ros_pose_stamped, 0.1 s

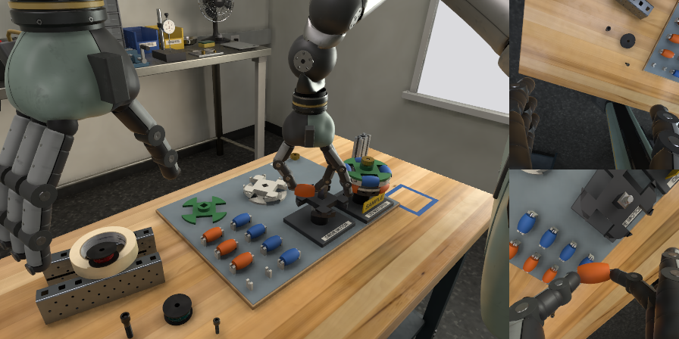R 415 -101 172, -3 -1 -100, -87 -50 3, 33, tips 0 -25 144, 23 83 143, 0 26 147, -23 79 144. L 430 280 337, 0 0 -100, 0 -100 0, 126, tips 0 76 145, 23 -74 147, 0 -74 147, -23 -74 147. Base. Camera 168 413 513, 51 -71 -49, -81 -58 0
right_pose: {position: {x: 0.4152, y: -0.1014, z: 0.1715}, orientation: {x: 0.866, y: -0.501, z: -0.011, w: 0.010}}
right_gripper: {position: 0.0331}
right_thumb: {thumb_x: 0.0000, thumb_y: -0.0250, thumb_z: 0.1438}
right_index: {index_x: 0.0230, index_y: 0.0835, index_z: 0.1434}
right_middle: {middle_x: 0.0000, middle_y: 0.0258, middle_z: 0.1471}
right_ring: {ring_x: -0.0230, ring_y: 0.0788, ring_z: 0.1444}
left_pose: {position: {x: 0.4300, y: 0.2795, z: 0.3375}, orientation: {x: 1.000, y: 0.000, z: -0.001, w: 0.001}}
left_gripper: {position: 0.1261}
left_thumb: {thumb_x: 0.0000, thumb_y: 0.0757, thumb_z: 0.1449}
left_index: {index_x: 0.0230, index_y: -0.0741, index_z: 0.1465}
left_middle: {middle_x: 0.0000, middle_y: -0.0741, middle_z: 0.1465}
left_ring: {ring_x: -0.0230, ring_y: -0.0741, ring_z: 0.1465}
base: {forward: 0.0000, left: 0.0000, turn_left: 0.000}

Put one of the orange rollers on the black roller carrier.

right_pose: {position: {x: 0.4121, y: -0.1547, z: 0.1854}, orientation: {x: 0.786, y: -0.618, z: -0.015, w: 0.015}}
right_gripper: {position: 0.0180}
right_thumb: {thumb_x: 0.0000, thumb_y: -0.0014, thumb_z: 0.1347}
right_index: {index_x: 0.0230, index_y: 0.0884, index_z: 0.1398}
right_middle: {middle_x: 0.0000, middle_y: -0.0150, middle_z: 0.1266}
right_ring: {ring_x: -0.0230, ring_y: 0.0784, ring_z: 0.1445}
left_pose: {position: {x: 0.4301, y: 0.2793, z: 0.3375}, orientation: {x: 1.000, y: 0.000, z: -0.001, w: 0.001}}
base: {forward: 0.0000, left: 0.0001, turn_left: 0.000}
